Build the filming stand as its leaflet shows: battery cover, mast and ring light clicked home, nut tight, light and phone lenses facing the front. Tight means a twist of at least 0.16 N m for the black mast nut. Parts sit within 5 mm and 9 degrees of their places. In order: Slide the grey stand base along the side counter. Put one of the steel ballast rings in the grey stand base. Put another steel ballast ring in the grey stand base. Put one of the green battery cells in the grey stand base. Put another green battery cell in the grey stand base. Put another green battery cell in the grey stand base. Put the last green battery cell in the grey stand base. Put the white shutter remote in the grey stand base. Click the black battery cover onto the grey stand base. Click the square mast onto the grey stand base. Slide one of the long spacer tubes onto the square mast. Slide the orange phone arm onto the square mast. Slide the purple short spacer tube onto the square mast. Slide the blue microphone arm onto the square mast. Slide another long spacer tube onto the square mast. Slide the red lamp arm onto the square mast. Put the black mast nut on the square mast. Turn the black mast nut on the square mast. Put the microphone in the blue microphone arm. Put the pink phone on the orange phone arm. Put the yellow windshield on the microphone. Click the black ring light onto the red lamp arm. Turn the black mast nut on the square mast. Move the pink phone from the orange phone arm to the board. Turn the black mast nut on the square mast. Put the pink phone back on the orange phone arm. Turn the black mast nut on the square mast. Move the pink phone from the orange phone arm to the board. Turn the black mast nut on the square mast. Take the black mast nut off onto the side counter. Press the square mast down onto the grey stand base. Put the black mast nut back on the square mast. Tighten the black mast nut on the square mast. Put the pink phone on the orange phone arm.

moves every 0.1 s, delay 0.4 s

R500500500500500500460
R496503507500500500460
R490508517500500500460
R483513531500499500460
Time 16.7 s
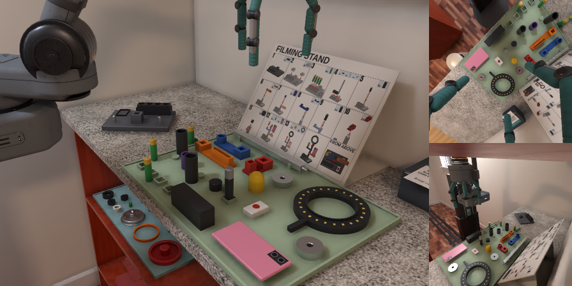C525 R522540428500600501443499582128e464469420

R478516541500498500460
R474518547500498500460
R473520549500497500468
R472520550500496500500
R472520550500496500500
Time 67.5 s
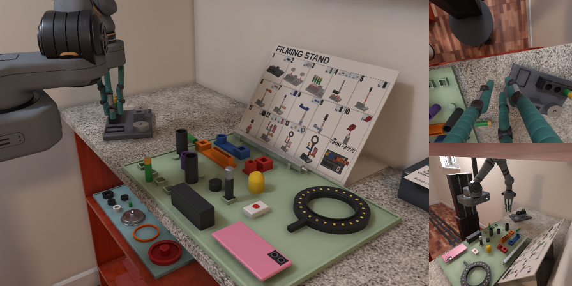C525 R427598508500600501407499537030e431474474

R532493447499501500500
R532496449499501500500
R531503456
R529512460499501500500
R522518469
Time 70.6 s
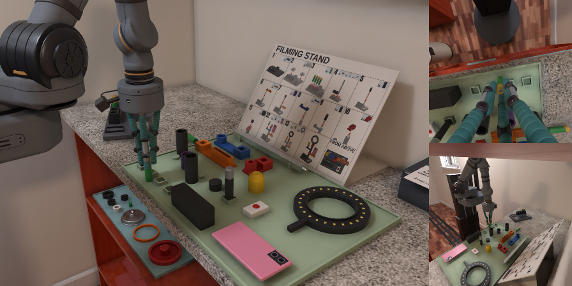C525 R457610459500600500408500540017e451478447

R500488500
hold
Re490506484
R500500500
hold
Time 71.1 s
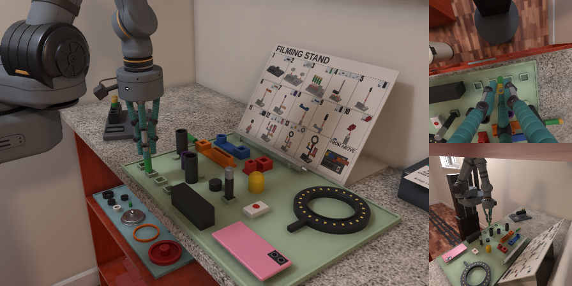C525 R457602458500600500408500540017e448473440

hold
hold
hold
R496489506
R493479515
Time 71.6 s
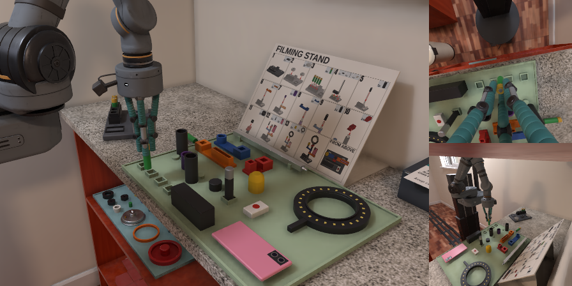C525 R457601458500600500408500540017e445474436

R487476530
R481480544
R477484552500499500500
R476488555
R475491555
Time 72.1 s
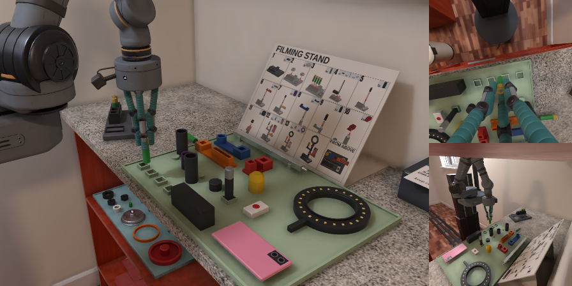C525 R455595463500600500408500540017e442471436

R475493555501499501500
R475495556e491513535
R476496556501499500500
R475497555501499500500
R475499556501498500500
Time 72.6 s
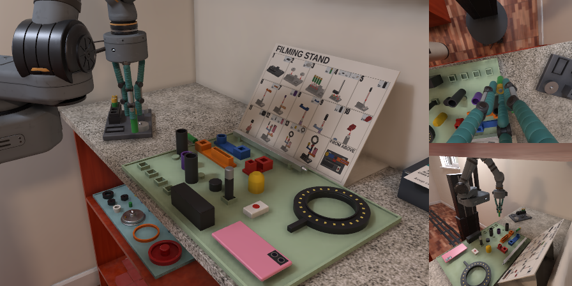C525 R442588491500600499408500539017e437473453

R476501556
R476502556
R475503555502499500500
R475506554
R478513549
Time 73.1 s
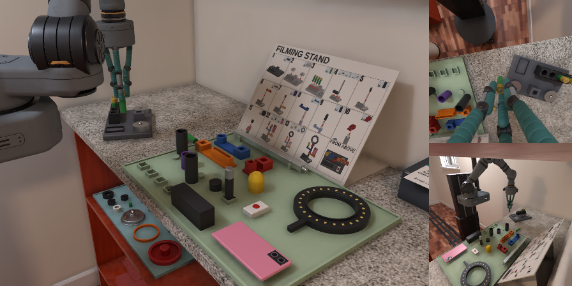C525 R429586521499600499407500537017e431481476

R482518542501499500500
R489520527
R495519513
R499512503
hold
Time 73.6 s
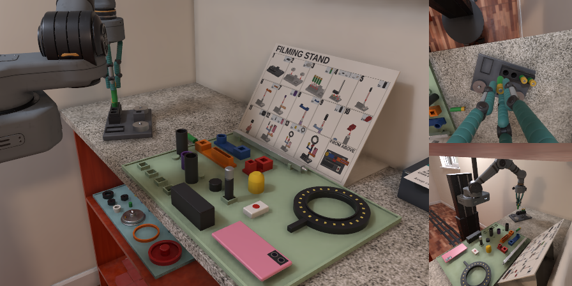C525 R416591549499600498407500536017e423494499

R501500500
hold
hold
R500502499
R501504499
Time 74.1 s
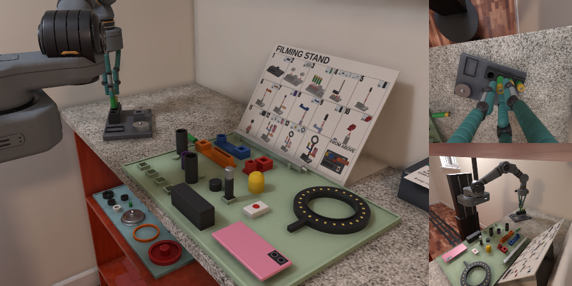C525 R414597555499600500406499535017e422497503

R501505500
R500507500
R500513500501501500500
R500519500
R500518500
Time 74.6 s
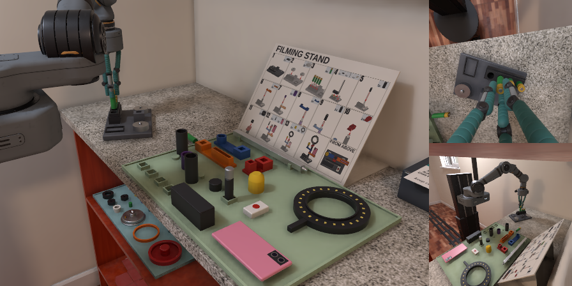C525 R414598555499600500406499535017e422498503

R500514500
R500507500
hold
hold
R500500500500499500510
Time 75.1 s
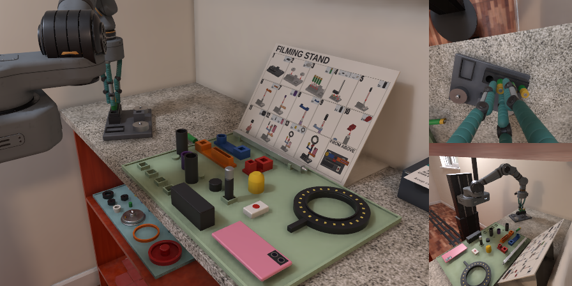C525 R414607555499600500407499536017e422503505

hold
hold
hold
hold
hold
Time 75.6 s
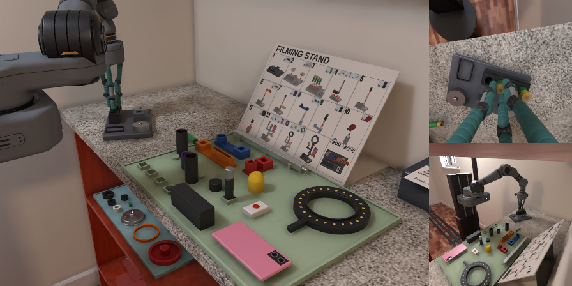C525 R414607555499600501407499536019e422503505

R500493500
R500480500
R507470497499503500512
R520467491499508499500e512484485
R536474485498515499500e521487481
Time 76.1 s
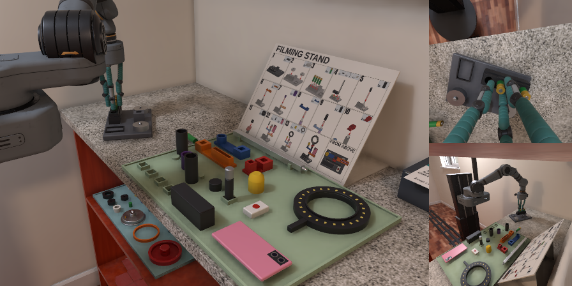C525 R414606555499600501406499535027e422502504

R550486478498522499500e527489483
R557498475497528498500
R556505476497530497500
R553508477497531497500
R552510476498531496500
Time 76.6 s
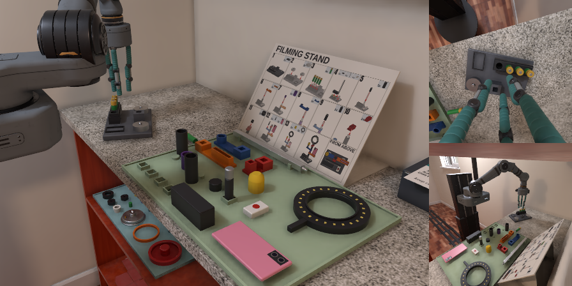C525 R428592549500600499416501554039e430494496

R552513476498531496500
R553517476498530496500
R551523477498527496500
R544528479499523496500
R533529484500516496500
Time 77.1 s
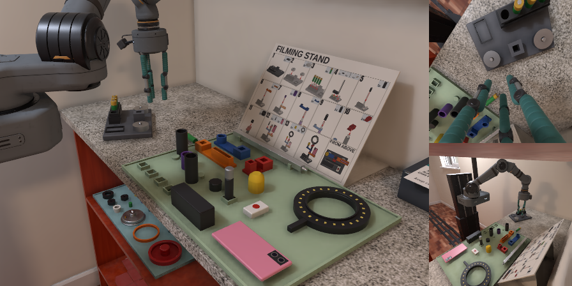C525 R457597536504600493460508591039e445495490

R518526490500508498500
R506518496
R502508499
hold
hold
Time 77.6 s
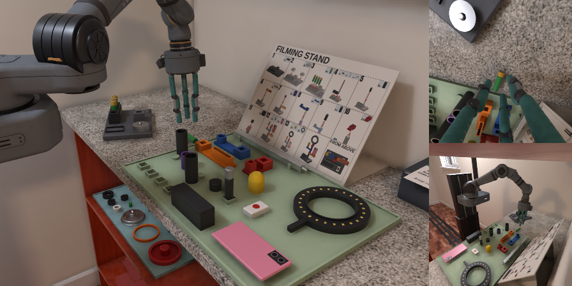C525 R478612526505599489496511599039e457503489

hold
R500504500
R500509499
R501515499e502512501
R501518499e502515501
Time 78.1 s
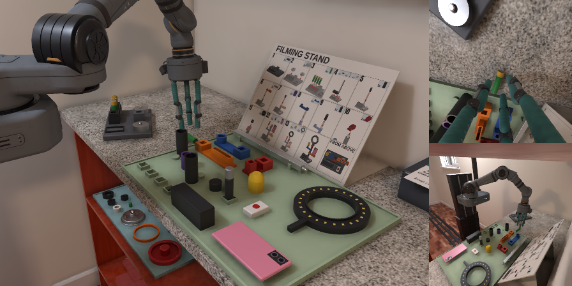C525 R478613526506599490496511599039e457505489

R501515498
R501510499
hold
R500501500
hold
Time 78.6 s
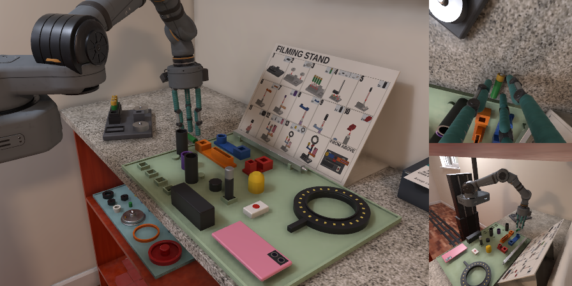C525 R479620525506599489496511599039e458510490

R499500500500500500481
hold
R500500500
hold
hold
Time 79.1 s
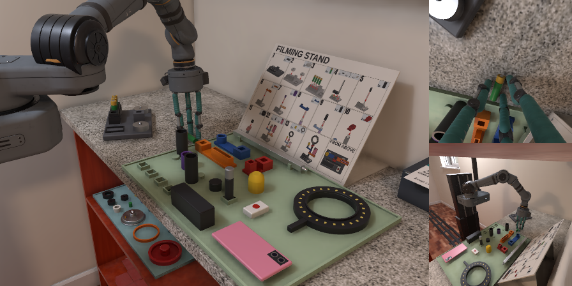C525 R479621525506599490496511599038e458511490

hold
R500498500500500500492
R500494500
R500488500
R500482500
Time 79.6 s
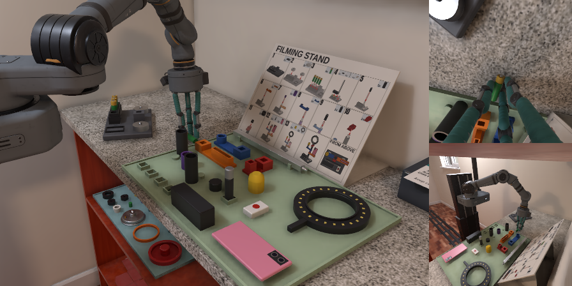C525 R479621525506599489496511599027e458511490

R500482500
R500486500
R500491500
hold
hold
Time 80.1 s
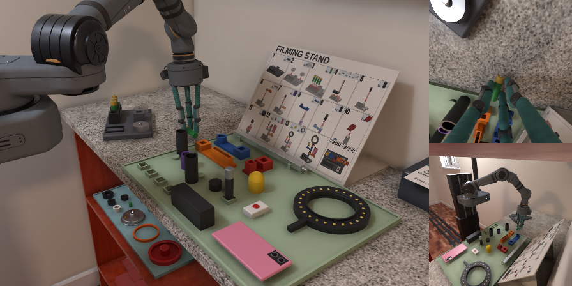C525 R479615525506599490496510599027e458506488

hold
R495495497498495500500
R489491494495490500500
R485491492491482501500
R484495492488476502500
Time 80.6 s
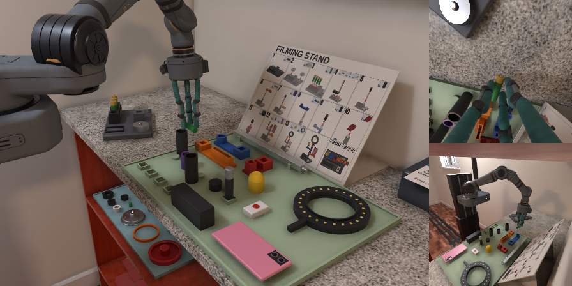C525 R479612525506599489496511599027e458505488

R486498493487473502500
R488499493486473502500
R488499492486473503500
R488499493486473503500
R489498493485473503500
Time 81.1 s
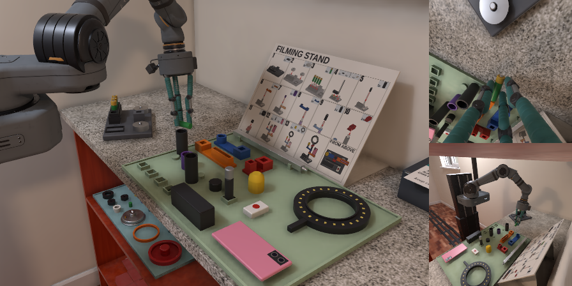C525 R472609521510597477461525589027e452502493

R490498494485473503500
R490499494485474503500
R490499494485474503500
R491499494484474503500
R491499495484474503500
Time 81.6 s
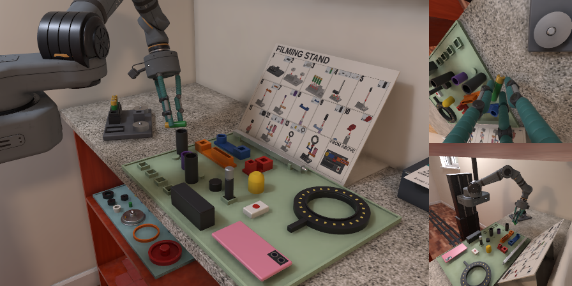C525 R466608517521589459423540549027e443505503

R491499495484474503500
R491498495483475503500
R491498495483475504500
R491499495482476504500
R491499496482476503500
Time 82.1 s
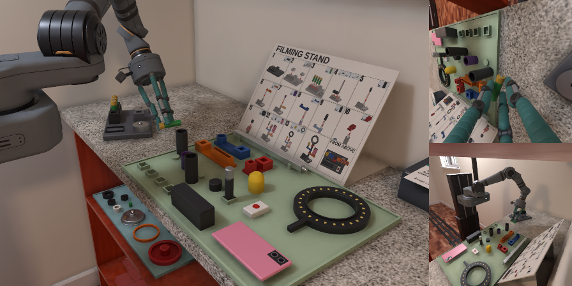C525 R461608514539577450409541494027e431508511

R491499496482476502500e473510506
R491499495481476502500
R492499495481477502500
R491499496480477502500
R491499497480477501500
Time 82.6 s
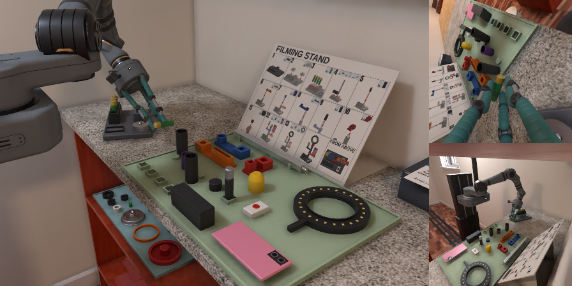C525 R456607512558563449422524442027e417512516

R491499497479478500500
R491499496479479500500
R490499496479479500500
R490499496478479499500
R489499496478479498500
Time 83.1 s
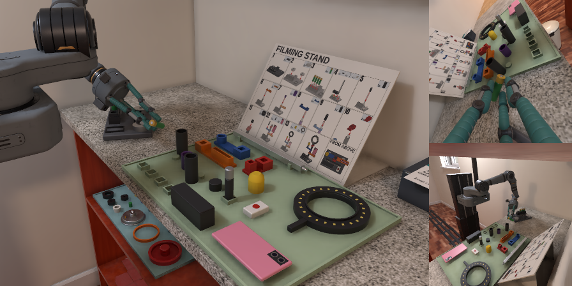C525 R451606509579545459459490410027e401518519

R489500496478480498500
R488500496477480497500
R488500496477481496500
R487500496477481495500
R486501495477482495500
